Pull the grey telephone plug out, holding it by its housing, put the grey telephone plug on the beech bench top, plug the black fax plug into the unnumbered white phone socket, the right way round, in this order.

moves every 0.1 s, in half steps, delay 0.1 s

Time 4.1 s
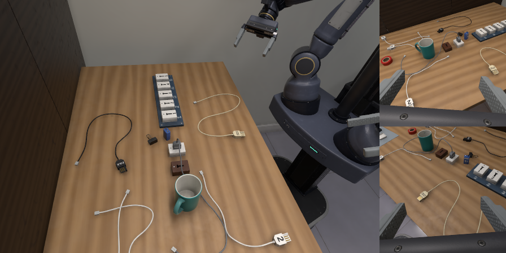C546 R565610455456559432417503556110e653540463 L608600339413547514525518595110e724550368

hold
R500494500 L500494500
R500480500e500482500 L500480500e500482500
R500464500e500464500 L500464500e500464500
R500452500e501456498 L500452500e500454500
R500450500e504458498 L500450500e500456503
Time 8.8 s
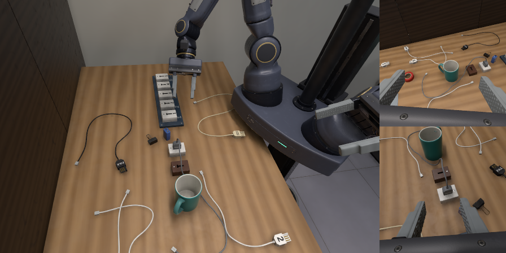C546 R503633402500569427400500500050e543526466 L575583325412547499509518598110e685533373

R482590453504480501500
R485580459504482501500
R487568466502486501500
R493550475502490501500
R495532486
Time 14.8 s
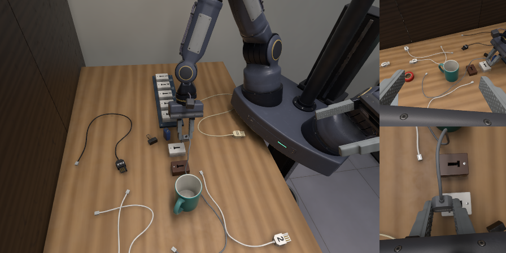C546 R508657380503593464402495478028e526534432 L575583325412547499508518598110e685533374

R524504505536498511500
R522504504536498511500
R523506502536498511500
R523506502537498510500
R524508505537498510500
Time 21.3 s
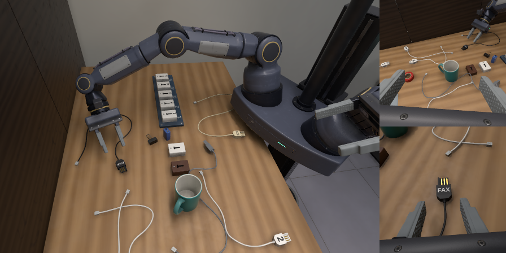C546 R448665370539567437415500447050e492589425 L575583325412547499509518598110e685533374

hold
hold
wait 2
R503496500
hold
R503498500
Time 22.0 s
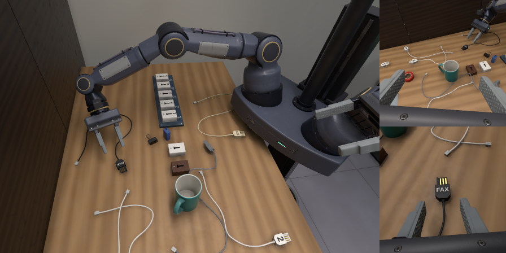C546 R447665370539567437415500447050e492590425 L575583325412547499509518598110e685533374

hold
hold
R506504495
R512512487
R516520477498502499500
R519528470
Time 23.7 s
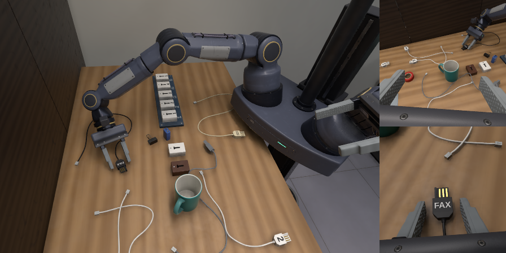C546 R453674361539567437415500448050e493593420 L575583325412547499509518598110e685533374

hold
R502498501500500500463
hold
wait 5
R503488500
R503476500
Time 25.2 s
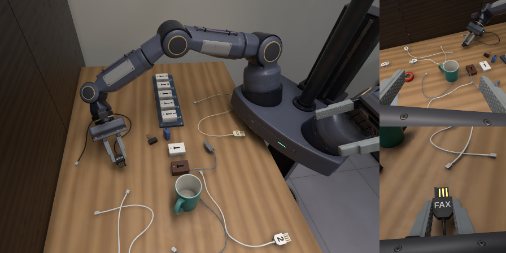C546 R453666361539567437415500448028e494587421 L575583325412547499509518598110e685533374

hold
hold
hold
R503494502498498503500
R506490502495494506500
R512484504493490513500
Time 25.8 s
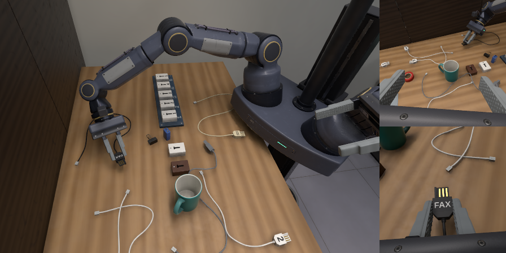C546 R453664361539567436415498447028e494585421 L575583325412547499509518598110e685533374

R515478506493486517500
R519470508489480522500
R523470509487478525500
R523470509487476525500e515454506
R523470509488476526500e514456508
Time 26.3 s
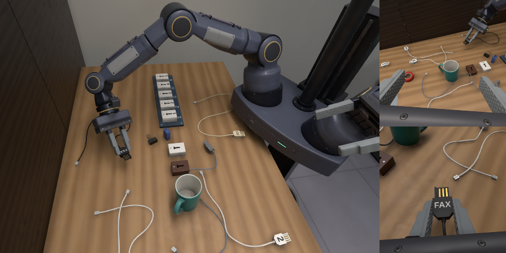C546 R458658363536568436427478435028e496575424 L575583325412547499509518598110e685533374

R523472509487476528500e514458515
R525476510487476525500
R523476509487476525500
R521478508488478526500
R523480509488476526500
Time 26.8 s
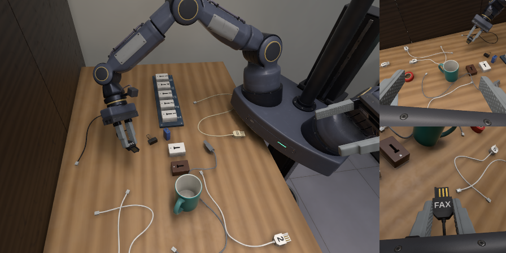C546 R463651365534569436451454426028e500564428 L575583325412547499509518598110e685533374

R525482510488476526500
R522484511488476526500
R523486509488476526500
R523488509490476527500
R523488509490476527500
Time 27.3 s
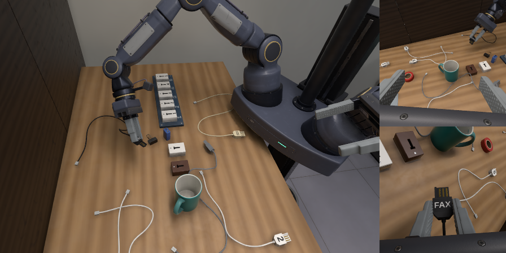C546 R469648367531570435482438424028e504556433 L575583325412547499509518598110e685533374

R523488509490476527500
R525490510488476526500
R525490510488476526500
R522490511490476527500
R523492509490474527500
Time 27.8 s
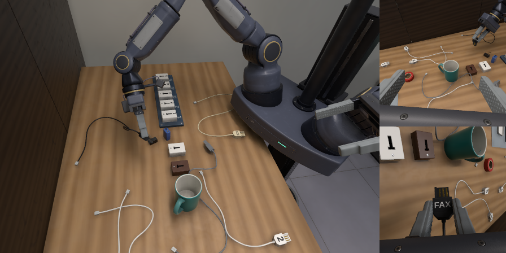C546 R475645369527571435515430430028e507551439 L575583325412547499509518598110e685533374

R524494508490474527500
R523494509491476526500
R523494509493476527500
R523494509493476527500
R523496509490474527500
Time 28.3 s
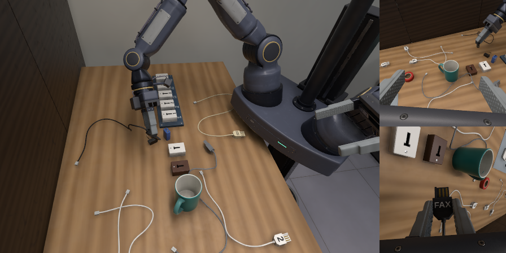C546 R481644371524572435547433443028e510547444 L575583325412547499509518598110e685533373

R522498511490476527500
R522498511493476527500
R525498510493476527500
R523500509493474527500
R523502509493474527500
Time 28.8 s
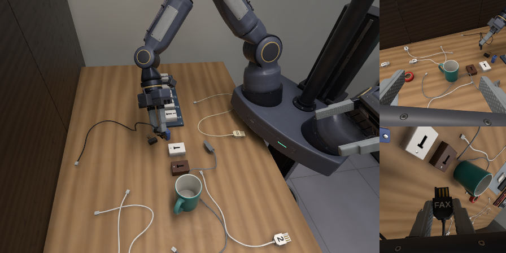C546 R487644374521573435574445462028e512544450 L575583325412547499509518598110e685533373

R523504509493474527500
R523506509493476527500
R523508509493476527500
R525510510493474527500
R525510510494474528500
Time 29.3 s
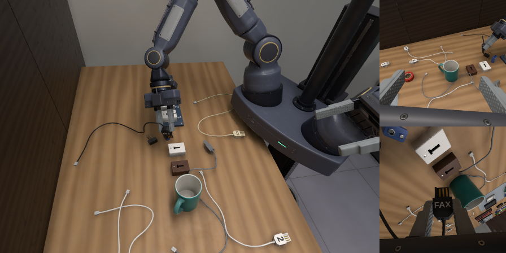C546 R492646376518573434592464485028e514544455 L575583325412547499509518598110e685533373

R523512509494476528500
R521514508496476526500
R523518509494474525500
R521518508494476525500
R519524508496480522500
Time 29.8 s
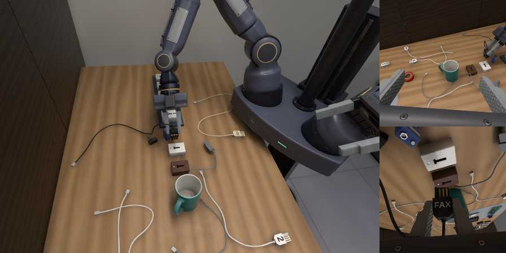C546 R498650378515574434599489509028e513545460 L575583325412547499509518598110e685533373

R513526507498486516500
R509526504497492510500
R506524502498496506500
R503520502
R502512501
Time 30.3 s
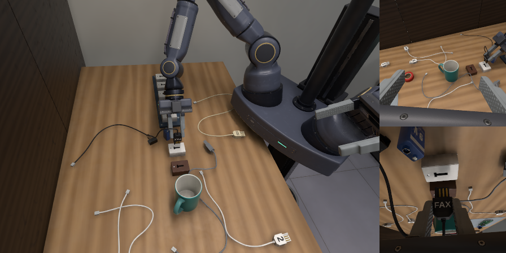C546 R500657379513574434598500519028e509551464 L575583325412547499509518598110e685533373

R502506501
hold
hold
hold
R500500500
R500504500
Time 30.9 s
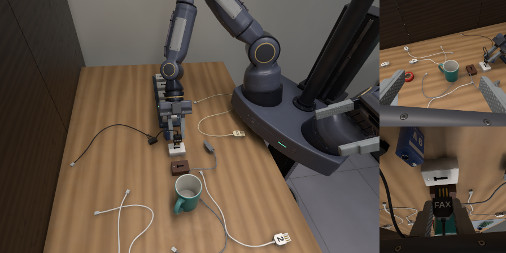C546 R500658380512574434598500519028e508553464 L575583325412547499509518598110e685533373

R500510500
R502510501
R502510501
R503510500
R500510500
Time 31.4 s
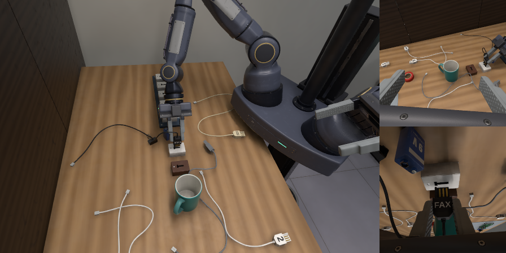C546 R500661379513574434598500519028e506555464 L575583325412547499509518598110e685533373

R500510500
R502510501
R502510501
R502512501
R503512500
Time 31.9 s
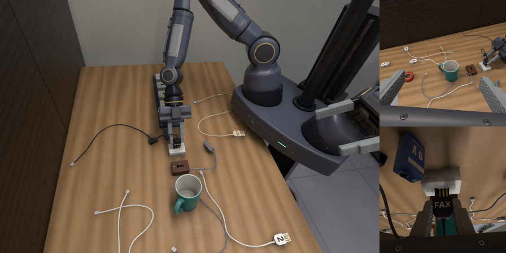C546 R500664380513574434598500519028e504558464 L575583325412547499509518598110e685533373

R503512500
R501514498
R501514498
R501512498
R501516498
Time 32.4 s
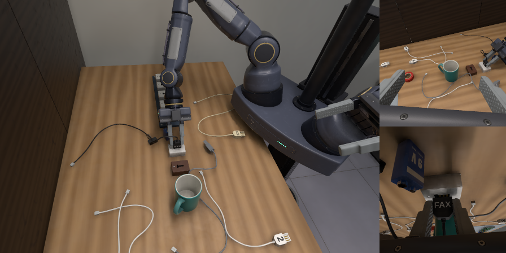C546 R500666380513574434598500519028e503561465 L575583325412547499509518598110e685533373

R501518498
R501520498
R501518498
R501520498
R500500500500500500500
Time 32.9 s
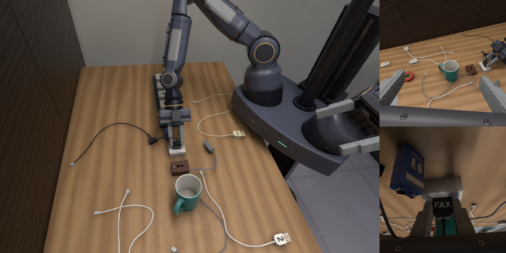C546 R500668380512574433598501519028e502563466 L576583326412547499509518598110e685533373

hold
R501500498
hold
hold
hold
R501498498503500500500
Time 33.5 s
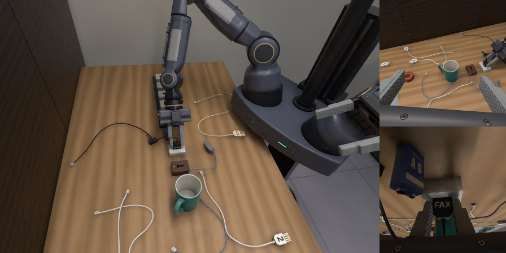C546 R500668380513574434598500519028e502563466 L575583325412547499509518598110e685533374

R501496498
hold
hold
R501498498500500500522
hold
hold
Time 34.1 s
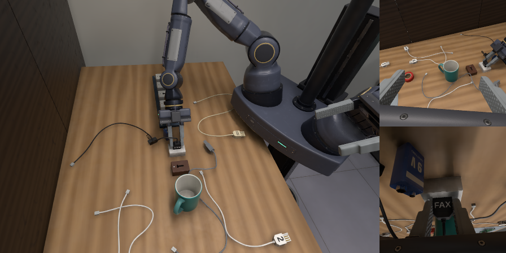C546 R500668379513575435598500519028e502562464 L575583325412547499509518598110e685533374

R500498500
R501494506
R501488513
R499476519
R496464526
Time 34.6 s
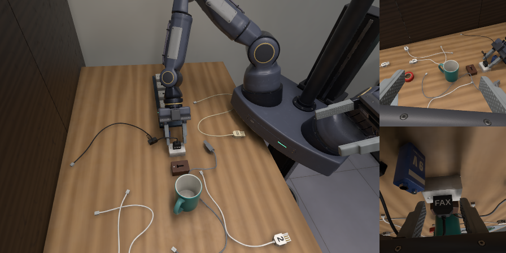C546 R500666381513575435598500519050e503560465 L575583325412547499509518598110e685533373

R494446535
R495432541
R496420539
R496416536
R495418531
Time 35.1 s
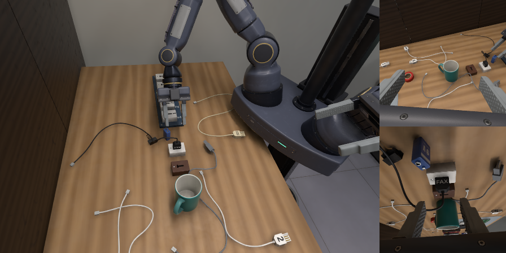C546 R498649390513575435598500519050e515546470 L575583325412547499509518598110e685533373

R496430526
R497452518
R497470510
R499484504
hold
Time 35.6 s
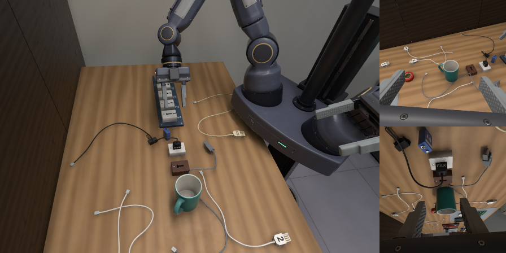C546 R497635396513575435598500519050e529535471 L575583325412547499509518598110e685533373

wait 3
R502500501
hold
hold
R500500500
hold
hold
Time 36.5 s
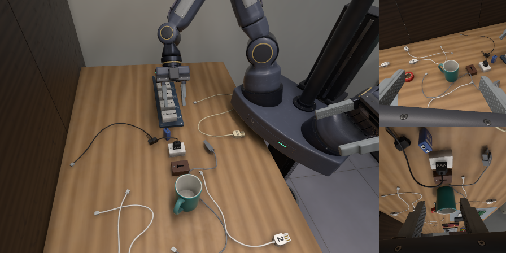C546 R497635396513575435598500519050e530535471 L575583325412547499509518598110e685533373

hold
hold
hold
hold
hold
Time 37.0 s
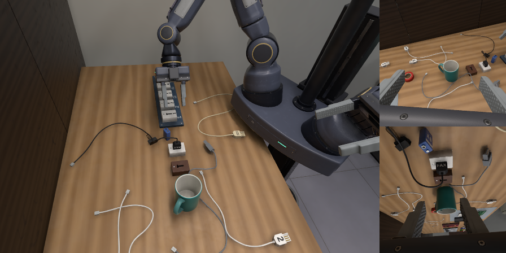C546 R497635396513575435598500519050e530535471 L575583325412547499509518598110e685533373

hold
hold
hold
hold
hold
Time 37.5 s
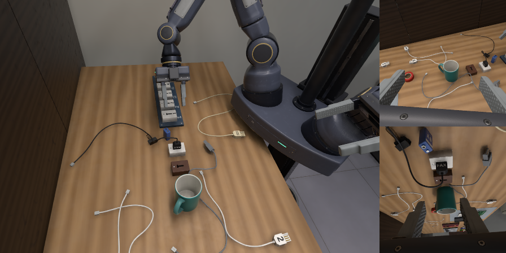C546 R497635396513575435598500519050e530535471 L575583325412547499509518598110e685533373

done
